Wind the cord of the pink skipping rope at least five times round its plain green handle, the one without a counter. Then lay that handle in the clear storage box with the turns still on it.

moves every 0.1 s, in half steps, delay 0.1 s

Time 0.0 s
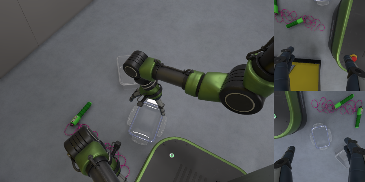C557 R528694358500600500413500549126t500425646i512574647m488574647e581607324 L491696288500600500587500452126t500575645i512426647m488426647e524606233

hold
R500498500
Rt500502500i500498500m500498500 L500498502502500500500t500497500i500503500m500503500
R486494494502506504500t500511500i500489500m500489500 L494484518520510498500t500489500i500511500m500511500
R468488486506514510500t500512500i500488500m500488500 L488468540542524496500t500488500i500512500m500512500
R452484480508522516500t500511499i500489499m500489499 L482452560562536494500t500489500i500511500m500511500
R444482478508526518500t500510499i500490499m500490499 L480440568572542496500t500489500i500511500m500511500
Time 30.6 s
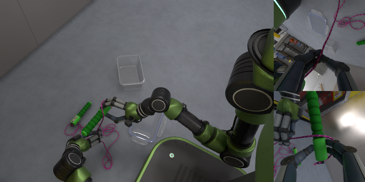C557 R484691349403520515487409540026t500480644i512522647m488524646e610686309 L475721337558547566419544539000t500503642i512500645m488500645e520690234

hold
hold
hold
hold
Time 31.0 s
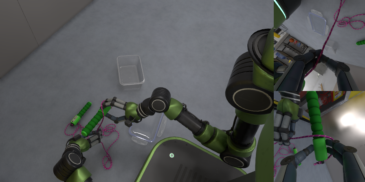C557 R484691349403520515487409540026t500480644i512522647m488524646e610686309 L475721337558547566419544539000t500503642i512500645m488500645e520690234

hold
hold
hold
hold
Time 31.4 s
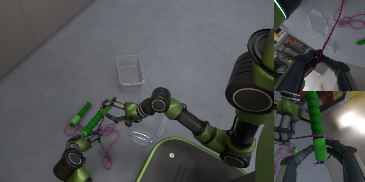C557 R484691349403520515487409540026t500480644i512522647m488524646e610686309 L475721337558547566419544539000t500503642i512500645m488500645e520690234

hold
hold
R514502492502500498500 L472476528504500498500
R528506486508500496500 L450452556
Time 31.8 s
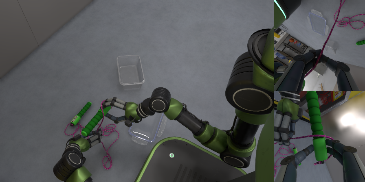C557 R484691349403520515487409540026t500480644i512522647m488524646e610686309 L475721337558547566419544539000t500503642i512500645m488500645e520690235

R538512480516500492500 L450422582500500502500
R538516480524500488500 L472404592492500508500
R532524482532500482500 L500392586482500516500
R524528486538500478500 L512386568476498522500
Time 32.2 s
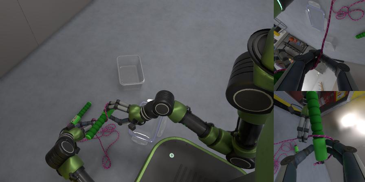C557 R490693346405524517482407530026t500480644i512522647m488524646e617683308 L469708350557550565418543538000t500503642i512500645m488500645e510687246

R512530492542500476500 L500386526470498528500
R502530496542500476500 L480392480468498530500
R494526502538500480500 L460404434470500526500
R486524504534500482500 L450420402474500522500
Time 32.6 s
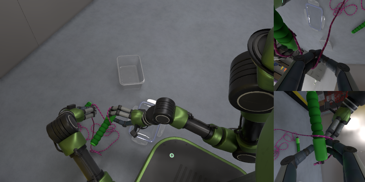C557 R491699345408532523470405509026t500480644i512522647m488524646e619683314 L467691351547568556412536531000t500503642i512500645m488500645e506684254

R482518508528500486500 L454436378476500518500
R476518508524500486500 L464450364480500516500
R472512512518502490500 L486462356480500516500
R466510516514502492500 L512474354482502514500
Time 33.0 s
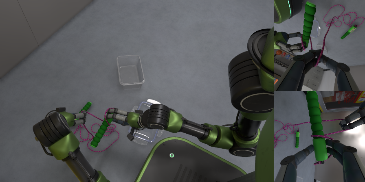C557 R489701346410534527463407497026t500480644i512522647m488524646e614685319 L461683334541577549409531527000t500503642i512500645m488500645e504684251

R460504522 L552486370486502510500
R456498524500500500500 L586500390490502506500
R456490526488500506500 L612522420498502500500
R458482526478500512500 L626546448506502494500
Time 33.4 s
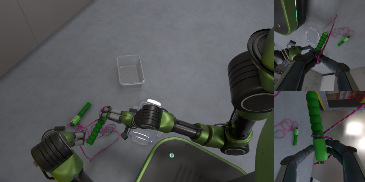C557 R482702350411535529462408495026t500480644i512522647m488524646e607688319 L471682313536582544407527525000t500503642i512500645m488500645e513689241

R466474524468500516500 L626568480514502486500
R476468518464500520500 L618582510520502482500
R486466512460500522500 L600596538524502478500
R496466506462500522500 L576606558526500478500
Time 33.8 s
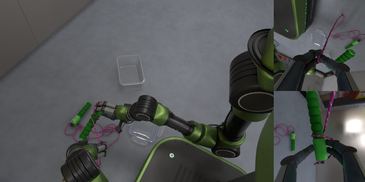C557 R477698353408531523471405512026t500480644i512522647m488524646e601689317 L489693313543575550410532528000t500503642i512500645m488500645e530691225

R504470500464500522500 L542614574524500478500
R512472494466500520500 L508616582524500480500
R520476488468500518500 L470610584524500480500
R528476484472500516500 L436600578526498478500
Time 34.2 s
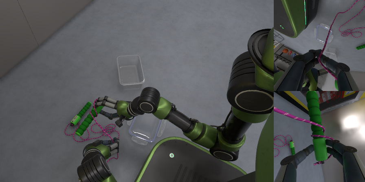C557 R478694353405526518480406528026t500480644i512522647m488524646e602688314 L494709323550565557414538533000t500503642i512500645m488500645e532691222

R534480480478500514500 L400576568526498478500
R540486476484500510500 L378546562526498480500
R544494476494500504500 L374504566522498484500
R548500474502500500500 L388464576
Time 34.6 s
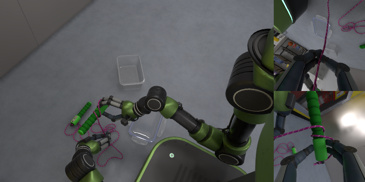C557 R483691350404521516486409539026t500480644i512522647m488524646e609686309 L480720335557550565419544538000t500503642i512500645m488500645e522691233

R546510476514498494500 L424430588504498498500
R542516478522498488500 L462406594494498508500
R534524482532500482500 L496392586482498516500
R524528486540500478500 L512386570474498524500
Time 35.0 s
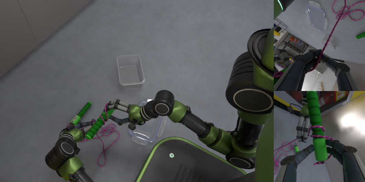C557 R490693346405525517481407531026t500480644i512522647m488524646e617683308 L469708350557550566418543538000t500503642i512500645m488500645e510687245

R514530490542500478500 L500386528468498528500
R502530496544500478500 L480392484468500530500
R492528500538500480500 L458404436470500526500
R486524504534500482500 L450418402474500522500
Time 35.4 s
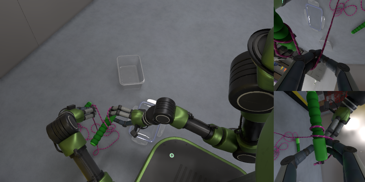C557 R492698345408531522471405512026t500480644i512522647m488524646e619683314 L468693352549566557413537532000t500503642i512500645m488500645e506684254

R480518508528500484500 L454436378476500518500
R478516510524500486500 L464450364480500516500
R472512512518502490500 L488462356480502516500
R466510516514502492500 L514472354482502514500
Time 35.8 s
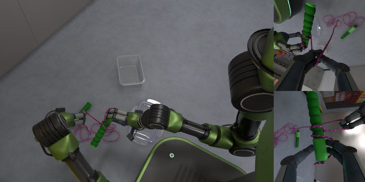C557 R488702347410535528463407496026t500480644i512522647m488524646e615685319 L460683331540578548409531527000t500503642i512500645m488500645e504685251

R460504520 L552486370486502510500
R456498524500500500500 L586500390490502506500
R456490526488500506500 L612524420498502500500
R458482528478500512500 L626546448506502494500
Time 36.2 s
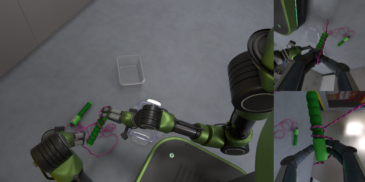C557 R482702349411535529461408494026t500480644i512522647m488524646e607688319 L468681314536582544407528525000t500503642i512500645m488500645e513689241

R466474524468500516500 L626568480514502486500
R474468518462500520500 L618582508520500480500
R486466512460500522500 L600596536524500478500
R496466506462500524500 L576608556526500478500
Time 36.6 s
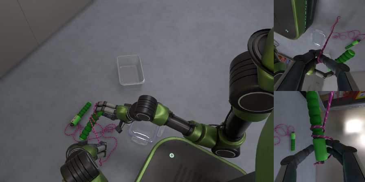C557 R477699353408532523469405510026t500480644i512522647m488524646e601689317 L487692312542577549409532528000t500503642i512500645m488500645e530691225

R506470500464500522500 L540614574526500478500
R514472494466500520500 L506616584524500480500
R520474488470500518500 L466610584524500480500
R526478484472500516500 L432598578524500480500
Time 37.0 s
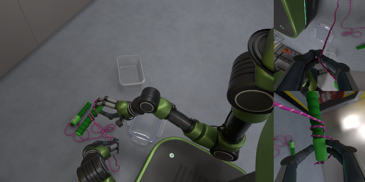C557 R478694353405526518480406528026t500480644i512522647m488524646e603688314 L494709323550564558414538533000t500503642i512500645m488500645e533691222

R534482480478500514500 L398572568526498478500
R538486478484500510500 L382546556526498480500
R530490482490500506500 L404522538520498486500
L440508520
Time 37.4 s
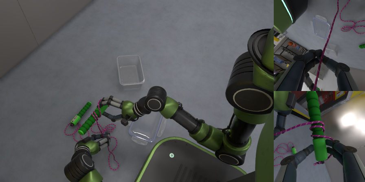C557 R483691349403521515487409540026t500480644i512522647m488524646e608686310 L478720334558548566419544539000t500503642i512500645m488500645e523691232

hold
hold
L496500500
hold
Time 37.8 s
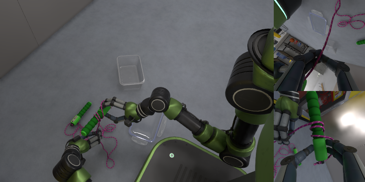C557 R484691349403521515487410541026t500480644i512522647m488524646e609686309 L475720335558547567419544540000t500503642i512500645m488500645e521690234

hold
hold
hold
hold
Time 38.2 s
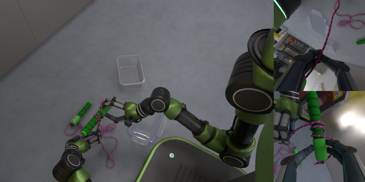C557 R484691349403521515487410541026t500480644i512522647m488524646e609686309 L475721335558547567419544539000t500503642i512500645m488500645e521690234

hold
hold
hold
hold
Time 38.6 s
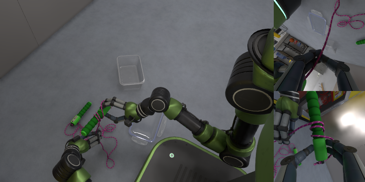C557 R484691349403521515487410541026t500480644i512522647m488524646e609686309 L475721335558547567419544539000t500503642i512500645m488500645e521690234

hold
hold
hold
hold
